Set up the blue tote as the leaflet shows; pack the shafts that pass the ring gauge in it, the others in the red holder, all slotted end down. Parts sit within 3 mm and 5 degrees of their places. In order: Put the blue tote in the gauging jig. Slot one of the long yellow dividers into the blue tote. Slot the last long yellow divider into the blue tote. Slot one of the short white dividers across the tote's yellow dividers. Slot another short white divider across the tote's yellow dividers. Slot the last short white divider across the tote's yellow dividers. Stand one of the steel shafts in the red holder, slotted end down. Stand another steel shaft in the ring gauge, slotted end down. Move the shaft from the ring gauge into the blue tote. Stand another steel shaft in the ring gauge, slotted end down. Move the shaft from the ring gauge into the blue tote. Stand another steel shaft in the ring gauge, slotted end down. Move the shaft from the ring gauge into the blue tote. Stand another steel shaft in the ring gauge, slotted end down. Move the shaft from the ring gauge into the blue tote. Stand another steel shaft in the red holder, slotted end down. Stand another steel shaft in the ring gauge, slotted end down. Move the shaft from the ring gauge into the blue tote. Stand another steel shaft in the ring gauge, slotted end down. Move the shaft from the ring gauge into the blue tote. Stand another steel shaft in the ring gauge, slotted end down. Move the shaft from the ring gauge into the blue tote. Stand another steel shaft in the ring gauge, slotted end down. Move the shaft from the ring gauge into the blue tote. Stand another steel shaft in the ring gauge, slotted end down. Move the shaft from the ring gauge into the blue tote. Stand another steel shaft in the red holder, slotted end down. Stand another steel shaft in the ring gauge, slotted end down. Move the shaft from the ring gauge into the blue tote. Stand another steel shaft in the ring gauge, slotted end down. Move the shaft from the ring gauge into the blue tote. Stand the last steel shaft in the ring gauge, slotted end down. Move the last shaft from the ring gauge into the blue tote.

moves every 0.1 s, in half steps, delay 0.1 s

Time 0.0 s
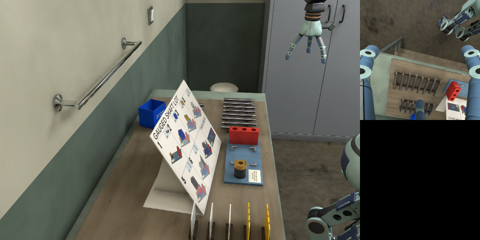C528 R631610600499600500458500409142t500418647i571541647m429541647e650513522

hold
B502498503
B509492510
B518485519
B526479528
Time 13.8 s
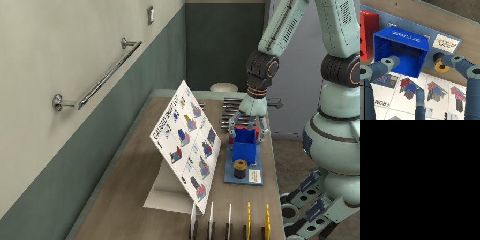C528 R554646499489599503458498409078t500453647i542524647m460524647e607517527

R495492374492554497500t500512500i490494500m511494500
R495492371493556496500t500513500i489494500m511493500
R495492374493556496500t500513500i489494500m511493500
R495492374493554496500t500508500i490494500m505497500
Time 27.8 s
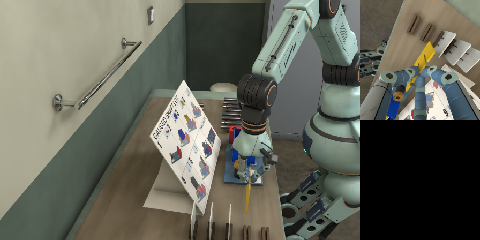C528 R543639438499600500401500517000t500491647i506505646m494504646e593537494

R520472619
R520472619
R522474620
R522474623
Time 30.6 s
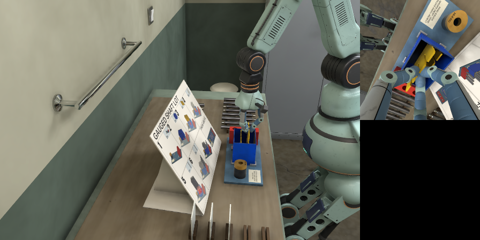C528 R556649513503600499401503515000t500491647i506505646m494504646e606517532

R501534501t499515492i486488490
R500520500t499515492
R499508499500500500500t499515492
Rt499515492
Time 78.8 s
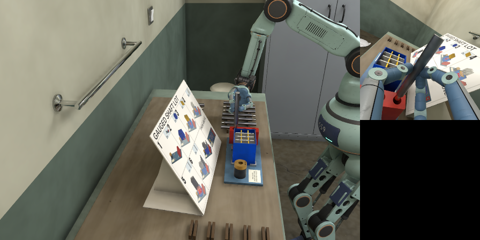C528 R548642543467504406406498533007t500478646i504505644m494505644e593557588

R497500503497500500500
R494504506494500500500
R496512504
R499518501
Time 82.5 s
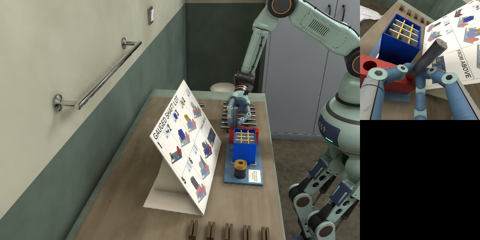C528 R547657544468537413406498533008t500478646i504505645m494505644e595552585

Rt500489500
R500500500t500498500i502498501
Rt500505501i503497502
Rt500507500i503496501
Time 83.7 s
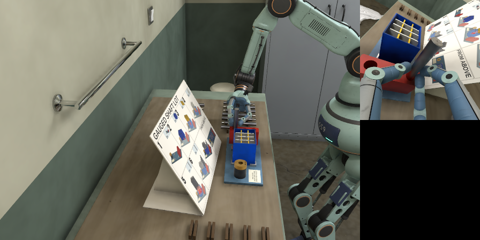C528 R548657545469538413406499533013t500475646i507504646m491505647e595552585

R523466565510520499500t500495500i505502501m496502500
R526466576520536497500t500493501i515509501m487508500
R524476572531544497500t500498501i513509500m488507500
R519488566538548496500t500503501
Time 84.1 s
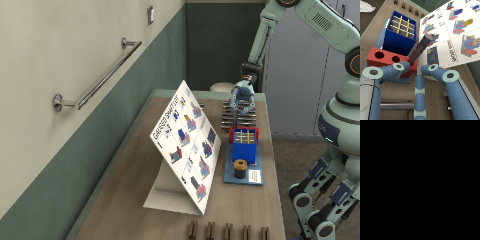C528 R552651558457544421411497546022t500471646i512506647m487507647e604542589

R514498562542546491500t500505500
R514502562545546489500
R513504566548544486500
R514506571547542482500
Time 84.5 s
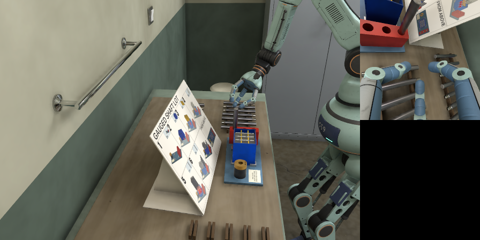C528 R555650573438565457432482571034t500474647i521512647m478512647e618527582

R514506576542544474500
R514506579537546469500
R511504574527544470500
R509502568518540470500
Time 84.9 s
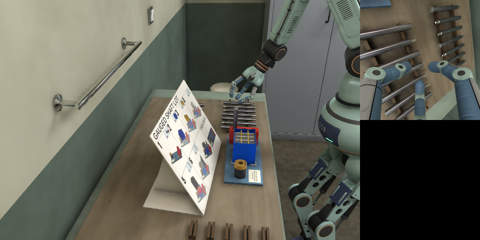C528 R558651591444583499453469582034t500475647i522513647m478512647e626521574

R509502571511544469500
R509502576501550467500
R507502578490552467500
R507506575480552469500
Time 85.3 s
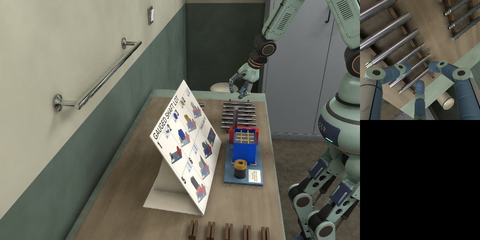C528 R562653607468592521475471592034t500475647i522513647m478512647e625522574

R510516572474550472500
R509530562469546477500
R506542548472536483500
R503552528483520489500
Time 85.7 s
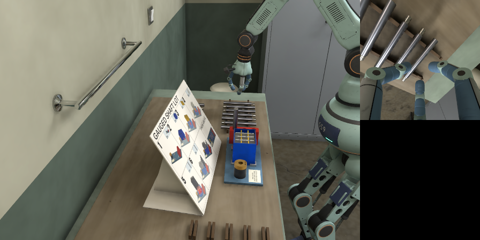C528 R565656622494599508507492599034t500475647i522513647m478512647e617529585

R501544510493508493500
R500522500
hold
hold
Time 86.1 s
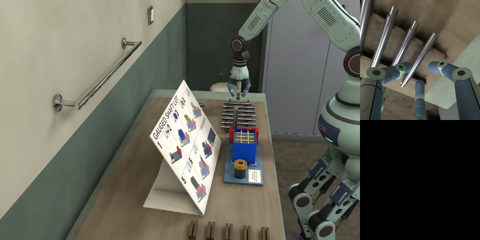C528 R565665625501600500516500599034t500475647i522513647m478512647e611536592

R501518501
R501538501
R500544500
R500538500
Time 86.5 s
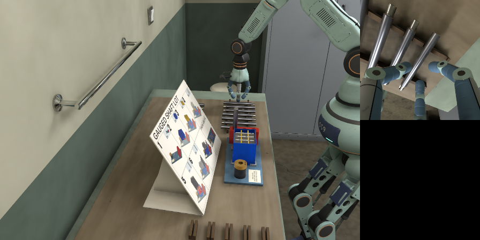C528 R566669625501600500516500599034t500475647i522513647m478512647e609538593

R501522499
hold
R500500500
hold
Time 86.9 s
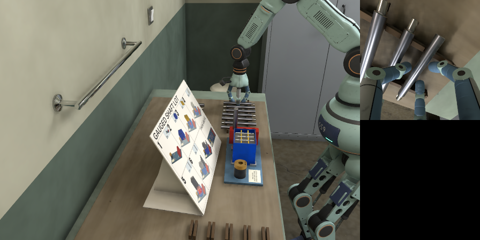C528 R566674625500600500516500599034t500475647i522513647m478512647e607541594

Rt500505500i495497500m505497500
R497500500
Rt500505500i495497500m505497500
Rt500501500i495497500m505497500
Rt500499500i495497500m505497500
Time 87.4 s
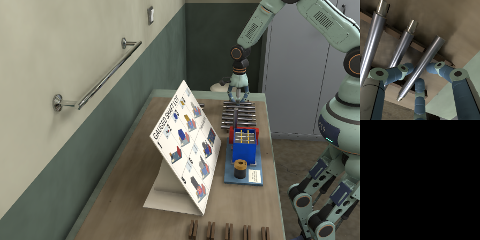C528 R565674625500600500516500599025t500479647i518510647m482510647e607541594

Ri495497500m501500500
Ri494496499
Ri494496499
Ri494496499
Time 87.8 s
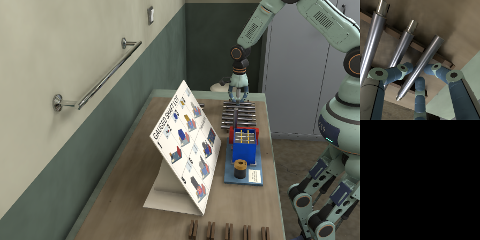C528 R565674625500600500516500599021t500478647i513508647m485509647e607541594

Ri495496499
Rt500510496i490493493m512493494
Rt500520491i480487485m523486486
Rt500526486i474483477m529483478
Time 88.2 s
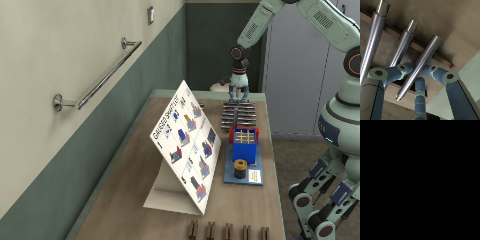C528 R565674625500600500516500599016t500478647i508506647m486508646e607541594

Rm522486482
Rt500525486i477483479
hold
Rt500524487
hold
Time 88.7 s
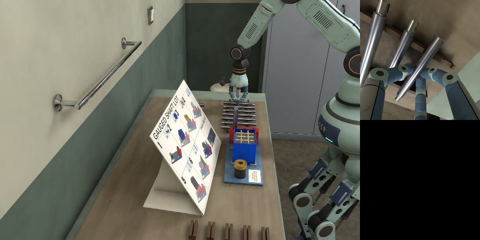C528 R565674625500600500516500599007t500480646i504506644m494505643e607542594

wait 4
R500494500
R500474500
R500450497500500503500
R500432483501498507500
R500424463504498513500
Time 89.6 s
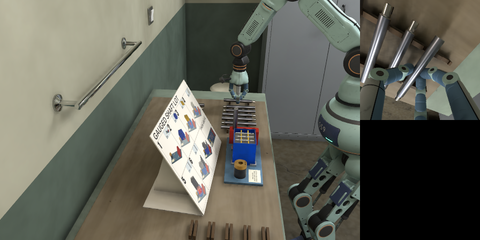C528 R565669625499600500516500599007t500480646i504506644m494505643e609538593

R497428435506498517500
R494434410507496521500
R491442395506492525500
R491448390504490527500
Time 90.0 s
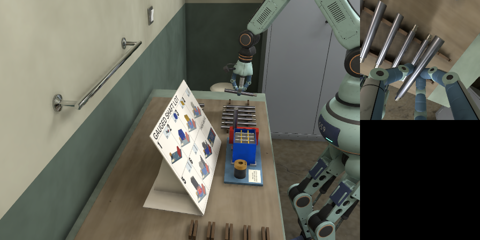C528 R564654612487599505514497599007t500480646i504506644m494505643e621525581

R488452390503490528500
R486456390503490528500
R483460387500490528500
R481462385499488530500
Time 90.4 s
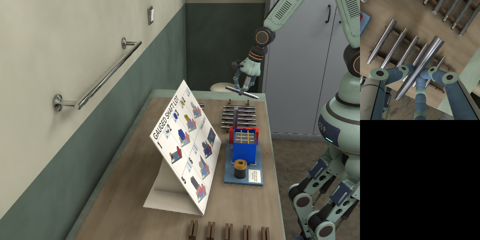C528 R561643588466594507508496600007t500480646i504506644m494505643e635516568

R477464387499488530500
R474464384496488530500
R474466381496490530500
R473470377494492531500
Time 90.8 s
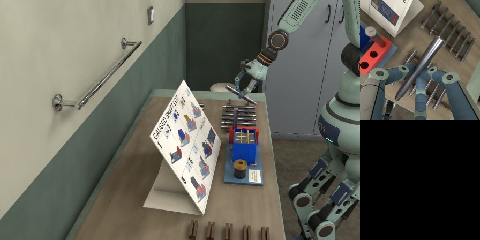C528 R556636564446584503500497600007t500480646i504506644m494505643e643513562

R473474377493494533500
R476480380492496534500
R480486378493498535500
R483494376493500538500
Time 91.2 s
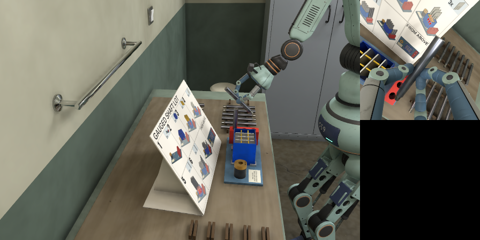C528 R550630538427569497497500600007t500480646i504506644m494505643e641514556

R486502376497506542500
R491510378500510545500
R497520384502512549500
R501530391503516554500
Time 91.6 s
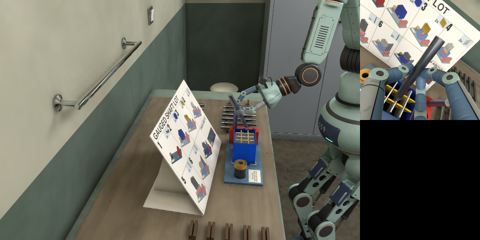C528 R547629512410544500501502600007t500480646i504506644m494505643e629523538

R504542405506518554500
R507554419507518549500
R507556450506512534500
R504550479504506516500
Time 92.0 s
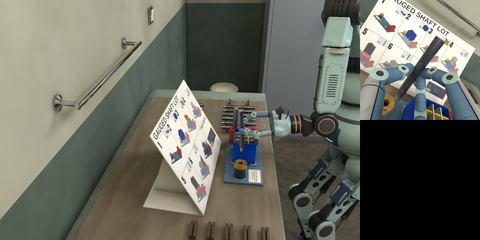C528 R548637491401508514514501599007t500480646i504506644m494505643e620549507

R500530497
hold
R500500500
hold
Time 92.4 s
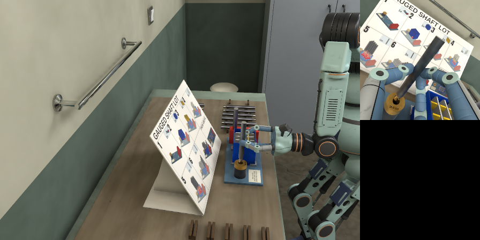C528 R548644489401500517517500599007t500480646i504506644m494505643e618560500

R500500500
R499500501503500497500
R497502500504500496500
R497502500501500496500
R500502500
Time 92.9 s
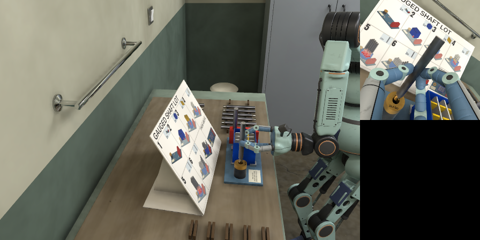C528 R548644489401502517517498599007t500480646i504506644m494505643e618559501

R500508500
R500514500
R500510500
hold
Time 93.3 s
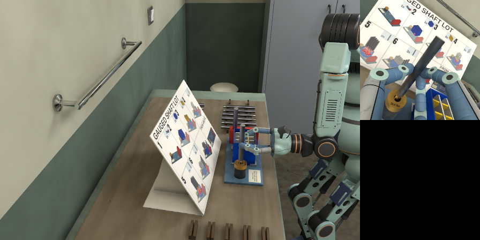C528 R548646489401503517517498599007t500480646i504506644m494505643e617560500

hold
R501506501501500504500
R503512500503500508500
R501512499504500510500
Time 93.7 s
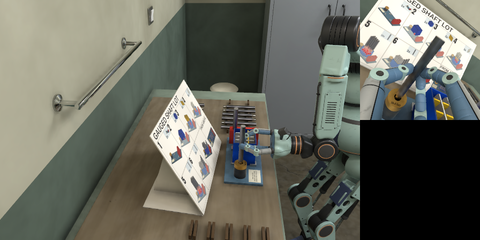C528 R548647489401501517517497599007t500480646i504506644m494505643e617562499

R503510500503500508500t500525486i478483480
R506510500501500510500
R508508497501500513500
R510506499501500513500
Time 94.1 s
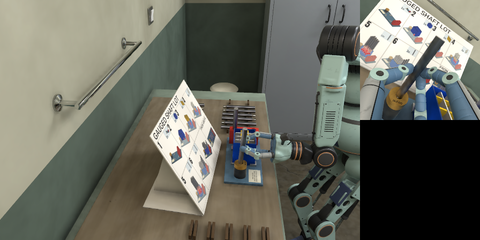C528 R549649489402493517517497598007t500480646i504506644m494505643e616568497

R510506499501500510500
R507506499501500507500
R504502499
R500500500500500497500
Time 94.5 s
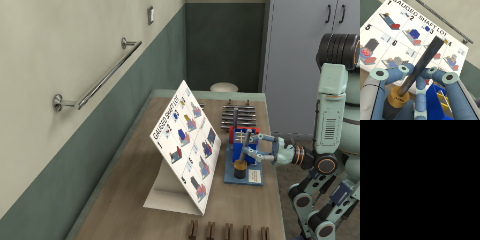C528 R551650488402486517517497598007t500480646i504506644m494505643e615573495

R496500501499500490500
R492500503499500484500
R489498503497500483500
R489498503497500483500
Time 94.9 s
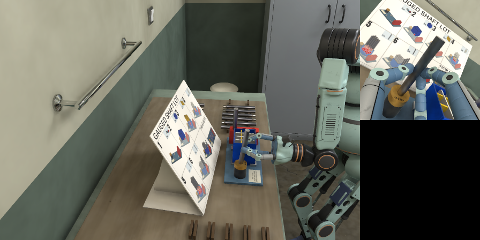C528 R549651488402494517517496598007t500480646i504506644m494505643e616570496

R492498503497500486500
hold
R500498500500500497500
hold
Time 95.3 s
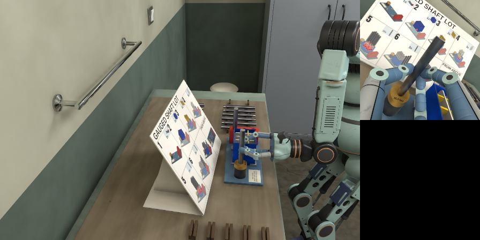C528 R548651489401502517517497599007t500480646i504506644m494505643e616565498

hold
R499506501
R499516501
R500524500
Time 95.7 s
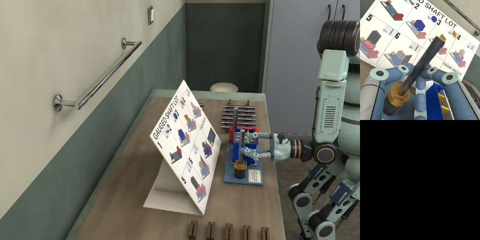C528 R548652489401503517517496599007t500480646i504506644m494505643e616565498

R500528500
R500524500
R500518500
R500508500
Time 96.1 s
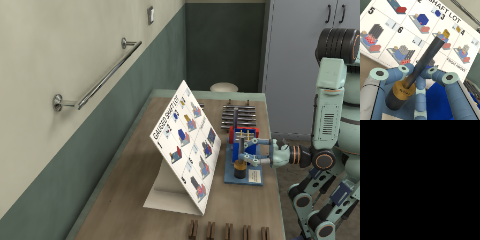C528 R548657489401503517517496599007t500480646i504506644m494505643e615570497

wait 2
Rt500519490i483487486m516489488
R500498500t500507497i494495496m506496496
Rt500499500i501500500m499500500
Rt500497500i503502500m498501500
Rt500496500i504502500m496502500
